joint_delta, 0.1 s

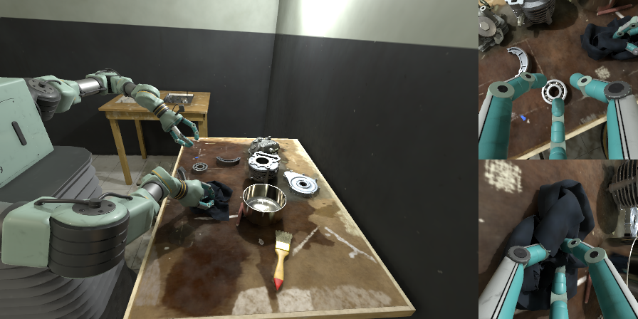R joints 82 8 -110 96 43 -53 150, 555 144 24, 54 51 -67, 84 -40 37, 3, tips 0 -9 148, 7 6 149, -8 6 148. L joints 53 86 -57 132 -137 57 -47, 474 354 151, 69 -22 -69, -6 -97 25, 35, tips 0 26 147, 22 -13 147, -22 -13 147. Torso joints 273. Camera 593 -472 556, 9 86 -51, 100 -7 5

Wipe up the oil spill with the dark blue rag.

R464559531582475436514526t500526484i470482475m529481476 L499500500500498500501499t500500500i500500500m500500500
